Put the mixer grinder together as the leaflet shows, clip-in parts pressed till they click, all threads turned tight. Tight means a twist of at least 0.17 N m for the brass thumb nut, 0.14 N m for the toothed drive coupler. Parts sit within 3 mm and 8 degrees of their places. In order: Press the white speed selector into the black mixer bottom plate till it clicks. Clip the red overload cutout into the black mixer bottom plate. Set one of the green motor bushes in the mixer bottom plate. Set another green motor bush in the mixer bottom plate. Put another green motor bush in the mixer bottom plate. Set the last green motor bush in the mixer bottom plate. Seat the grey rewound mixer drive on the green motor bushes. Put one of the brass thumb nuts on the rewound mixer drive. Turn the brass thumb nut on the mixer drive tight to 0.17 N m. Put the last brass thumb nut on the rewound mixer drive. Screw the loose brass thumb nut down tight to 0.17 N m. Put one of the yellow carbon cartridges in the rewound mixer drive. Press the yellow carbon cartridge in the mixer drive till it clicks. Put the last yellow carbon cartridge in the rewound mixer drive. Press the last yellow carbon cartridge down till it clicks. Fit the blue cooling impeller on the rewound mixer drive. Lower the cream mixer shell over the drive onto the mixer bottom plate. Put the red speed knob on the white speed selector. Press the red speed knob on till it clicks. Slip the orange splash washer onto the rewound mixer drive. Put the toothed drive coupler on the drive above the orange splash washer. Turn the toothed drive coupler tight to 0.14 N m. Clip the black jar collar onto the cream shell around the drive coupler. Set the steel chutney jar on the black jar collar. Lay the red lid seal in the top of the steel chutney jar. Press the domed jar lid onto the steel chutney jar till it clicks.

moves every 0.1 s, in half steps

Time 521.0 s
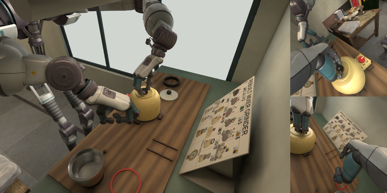C538 R475607349499600500600501503022t524529633i525588635m509554593e343518318 L496612410501600499573500569023t520466653i534423655m509423655e495537533

hold
L501504503502502501500
L501502503
Lt501491498i499504499m500505498
Lt501496499i500502499m500502499
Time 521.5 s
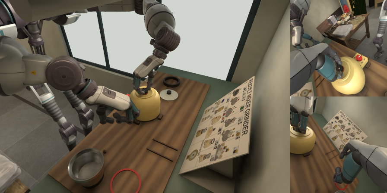C538 R475607349499600500600501503022t524529633i525588635m509554593e343518319 L496612410500600500578500562023t520466653i534423655m509423655e495538530

Lt500501500i500499500m500499500
hold
Lt500501500i500499500
Lt500501500i500499500m500499500
L500502500t500503500i500498500m500498500
Lt500504500i500496500m500496500
Lt500503500m500496500
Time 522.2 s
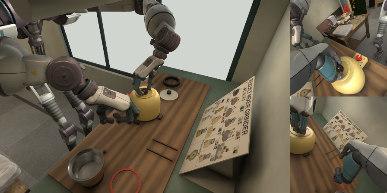C538 R475607349499600500600501503022t524529633i525588635m509554593e343518319 L496612410500600500578500562029t520469653i534420655m509420655e495538530

Lt500501500
L500500500500498500500t501498500i500498500m500497500
L500500500500468500500
L500498500501432498500m500499499e497466558
L501496503498414499500
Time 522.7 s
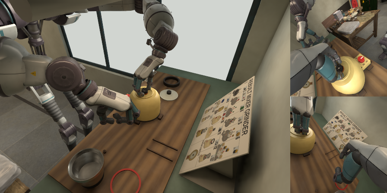C538 R475607348499600500600501503022t524529633i525588635m509554593e343518318 L496613410500600501563499578034t521469653i534416655m509415655e495535535

L499494502498416499500e493432553
L499498502498424499500
L501498498498434499500
L499500497498442499500e490424501
L499500497498448499500
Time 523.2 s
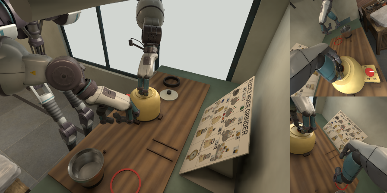C538 R475607349499600500600501503022t524529633i525588635m509554593e343518318 L496612410500600501505499600034t521469653i534416655m509415654e493518542

L500496500498452499500e493458496
L499500502498454499500e499496506
L501502503501450498500
L500500500501444498500
L501496498499432497500
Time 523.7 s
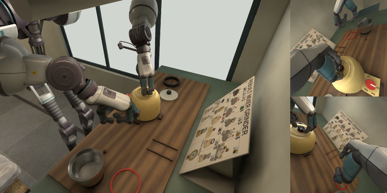C538 R475607349499600500600501503022t524529633i525588635m509554593e343518318 L496612410500600501463499593034t521469653i534416655m509415654e492514541

L500500500498422499500e505522478
L498500499499410497500
L499498497501398498500e506512423
L499502497501386498500e504510395
L499502497503380499500e499510378
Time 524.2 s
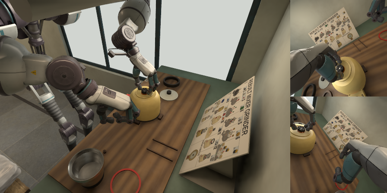C538 R475607349499600500600501503022t524529633i525588635m509554593e343518318 L496612410499600499407500537034t521469653i534416655m509415654e494519529

L498502499503376499500e493510370
L498500499504376497500e486508369
L497498501505376498500e483516378
L496502503504378500500e479508390
L497500501504412500500t501499500e480494420
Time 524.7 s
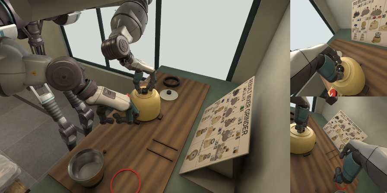C538 R475607349499600500600501503022t524529633i525588635m509554593e343519318 L496612410500600498416499445034t521469653i534416655m509415654e491522501

hold
hold
L498500503502500501500
L499498502
Li500503500m500502500
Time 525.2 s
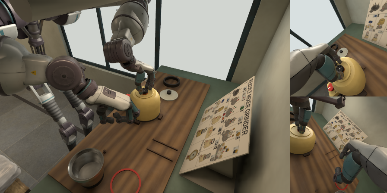C538 R475607349499600500600501503022t524529633i525588635m509554593e343518318 L496612411501600499435500424033t522469653i534416655m509415654e490521496

Li500505500m500504500
Li500505500
L500500500i500505500m500504500
Li500505500m500504500
Li500505500m500504500
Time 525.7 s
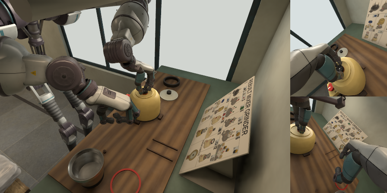C538 R475607349499600500600501503022t524529633i525588635m509554593e343518318 L496612410500600500435500424027t522469653i534422655m509420654e490521496

Li499500500m500504500
Lm500504500
Lt500499500i500502499m500499500
Lt500495499i500505499m500501499
Lt500491498i500507498m500503498
Li499506499
L500500500500518500500m500503499
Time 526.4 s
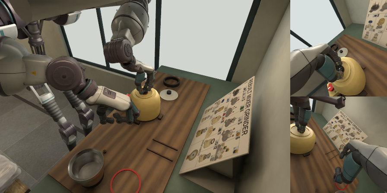C538 R475607349499600500600501503022t524529633i525588635m509554593e343518318 L496612410500600500434500425023t522467653i534424655m509423654e490521496

L500502500502562501500e506476535
L500504500502602501500
L500502500499622502500e514462595
L499504502499626502500t501491499i499506498m500504499
L499504502498626503500t501490498e510478622
